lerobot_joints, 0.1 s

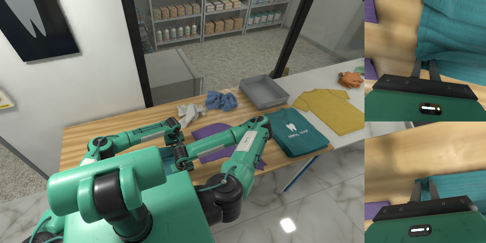R joints 74 53 -108 133 -119 75 85, 361 -208 17, -1 0 -100, -1 100 0, 21. L joints 77 -16 -102 57 85 -76 -105, 552 -222 16, -1 -1 -100, 0 100 -1, 21. Torso joints 648. Base. Camera -97 -79 990, 64 -19 -74, -31 -95 -2
{"right_j1.pos": 73.9, "right_j2.pos": 53.1, "right_j3.pos": -108.0, "right_j4.pos": 133.0, "right_j5.pos": -118.5, "right_j6.pos": 75.2, "right_j7.pos": 84.8, "right_grip.pos": 19, "left_j1.pos": 76.9, "left_j2.pos": -15.8, "left_j3.pos": -102.1, "left_j4.pos": 56.9, "left_j5.pos": 84.6, "left_j6.pos": -75.7, "left_j7.pos": -105.2, "left_grip.pos": 19, "t1.pos": 647.9, "forward.pos": 0.0, "left.pos": 0.0, "turn_left.pos": 0.0}

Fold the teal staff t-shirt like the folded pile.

{"right_j1.pos": 73.7, "right_j2.pos": 52.9, "right_j3.pos": -108.0, "right_j4.pos": 132.8, "right_j5.pos": -118.7, "right_j6.pos": 75.0, "right_j7.pos": 84.8, "right_grip.pos": 17, "left_j1.pos": 76.6, "left_j2.pos": -15.8, "left_j3.pos": -102.3, "left_j4.pos": 56.7, "left_j5.pos": 84.5, "left_j6.pos": -75.6, "left_j7.pos": -105.5, "left_grip.pos": 16, "t1.pos": 647.4, "forward.pos": 0.0, "left.pos": -0.1, "turn_left.pos": 0.0}
